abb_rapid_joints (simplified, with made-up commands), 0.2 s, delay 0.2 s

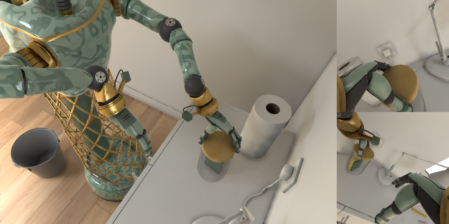R joints 144 41 43 127 79 63 -84, 396 -170 264, 0 0 -100, 97 -24 0, 80, tips 13 -7 104, 18 86 105, 3 86 105. L joints 87 1 80 48 60 49 -96, 576 -16 169, 12 -32 -94, -96 -26 -4, 81, tips 15 12 102, 21 -97 100, 4 -93 104. Torso joints 741. Camera 640 -409 848, -31 50 -81, 85 52 0
T_ROB_R: MoveAbsJ [144.3,40.7,43.3,126.9,78.8,62.6,-84.4], v10, fine, tool0;
T_ROB_R: g_MoveTo 80.5;
T_ROB_R: Set_thumb [12.6,-7.4,104.1];
T_ROB_R: Set_index [17.9,85.6,105.4];
T_ROB_R: Set_middle [3.5,85.7,105.3];
T_ROB_L: MoveAbsJ [86.6,0.5,80.0,47.5,60.1,49.2,-95.9], v10, fine, tool0;
T_ROB_L: g_MoveTo 80.6;
T_ROB_L: Set_thumb [15.0,11.8,102.2];
T_ROB_L: Set_index [20.6,-96.9,100.4];
T_ROB_L: Set_middle [4.1,-93.3,104.1];
Set_torso [740.5];

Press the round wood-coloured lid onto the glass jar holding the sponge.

T_ROB_R: MoveAbsJ [145.2,41.0,43.5,128.1,79.0,63.2,-83.9], v30, fine, tool0;
T_ROB_R: g_MoveTo 80.6;
T_ROB_R: Set_index [18.0,86.3,105.3];
T_ROB_R: Set_middle [3.5,86.1,105.4];
T_ROB_L: MoveAbsJ [88.5,1.6,80.1,50.7,60.7,51.5,-94.7], v80, fine, tool0;
T_ROB_L: g_MoveTo 79.2;
T_ROB_L: Set_thumb [14.3,-5.6,104.9];
T_ROB_L: Set_index [17.7,-79.1,105.8];
T_ROB_L: Set_middle [3.7,-82.5,105.9];
